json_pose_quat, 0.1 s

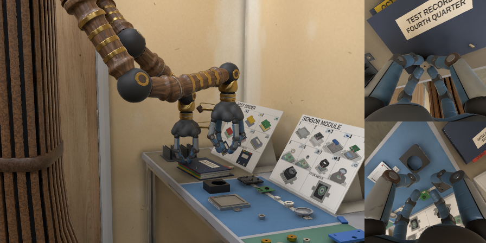R 645 -49 159, -1 1 -100, 92 39 0, 40, tips 0 -30 179, 30 0 179, 0 29 178, -30 0 179. L 501 208 52, -1 0 -100, 69 -73 -1, 17, tips 0 18 179, 18 -1 178, -1 -19 179, -19 0 178. Base. Camera 419 -1686 525, 3 99 -16, 100 -3 0
{"right": {"position": [0.645, -0.049, 0.159], "rotation": [0.007, -0.550, -0.835, -0.003], "gripper": 0.040, "thumb": [0.000, -0.030, 0.179], "index": [0.030, 0.000, 0.179], "middle": [0.000, 0.029, 0.178], "ring": [-0.030, 0.000, 0.179]}, "left": {"position": [0.501, 0.208, 0.052], "rotation": [0.002, -0.930, -0.369, 0.003], "gripper": 0.017, "thumb": [0.000, 0.018, 0.179], "index": [0.018, -0.001, 0.178], "middle": [-0.001, -0.019, 0.179], "ring": [-0.019, 0.000, 0.178]}, "base": [0.000, 0.000, 0.000]}

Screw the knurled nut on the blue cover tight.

{"right": {"position": [0.644, -0.049, 0.159], "rotation": [0.006, -0.550, -0.835, -0.003], "index": [0.031, 0.000, 0.179], "middle": [0.000, 0.030, 0.179], "ring": [-0.029, 0.000, 0.179]}, "left": {"position": [0.501, 0.209, 0.052], "rotation": [0.001, -0.985, -0.172, 0.004], "gripper": 0.003, "thumb": [0.000, 0.006, 0.172], "index": [0.002, 0.001, 0.169], "middle": [0.000, -0.002, 0.169], "ring": [-0.004, 0.000, 0.170]}}
